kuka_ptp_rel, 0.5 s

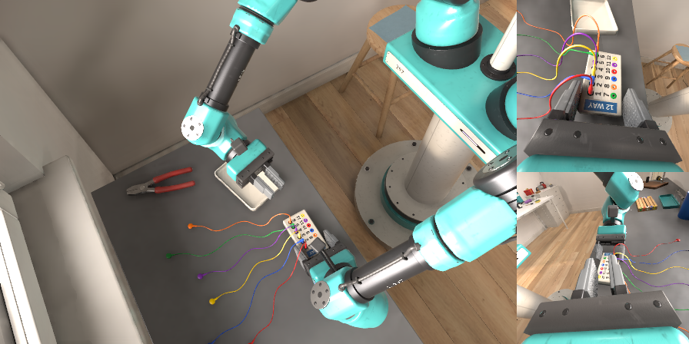R joints -6 60 69 60 77 58, 680 23 137, -22 95 -21, 98 22 -1, 20. L joints 7 56 81 47 63 50, 658 150 24, -4 -88 -47, -100 5 0, 66. Camera 861 405 1016, -17 -44 -88, -85 51 -9

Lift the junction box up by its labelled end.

L: PTP_REL {A1 0.02, A2 0.06, A3 -0.16, A4 -0.06, A5 0.08, A6 0.07}
L: GRIP(20.8)
